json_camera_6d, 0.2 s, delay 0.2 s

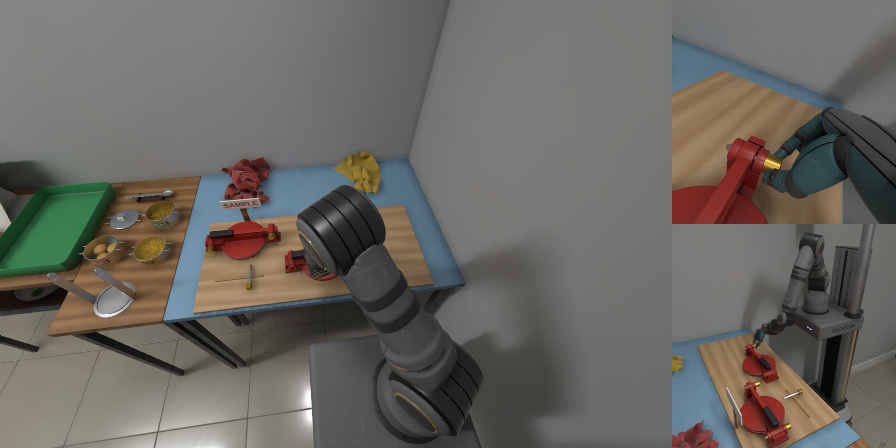R 60 94 822, -4 15 99, 100 -8 5, 3, tips 12 27 104, 13 52 105, 5 34 53. Base. Camera 776, 0 -62 -79
{"arm": {"position": [0.060, 0.094, 0.822], "rotation": [-0.085, -0.985, 0.148, 0.996, -0.077, 0.055], "gripper": 0.003, "thumb": [0.012, 0.027, 0.104], "index": [0.013, 0.052, 0.105], "middle": [0.005, 0.034, 0.053]}, "base": [0.000, 0.000, 0.000]}

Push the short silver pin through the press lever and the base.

{"arm": {"position": [0.059, 0.094, 0.821], "rotation": [-0.085, -0.985, 0.147, 0.995, -0.078, 0.056], "gripper": 0.005, "thumb": [0.012, 0.025, 0.105], "index": [0.013, 0.053, 0.105], "middle": [0.005, 0.033, 0.054]}, "base": [0.000, 0.000, 0.000]}
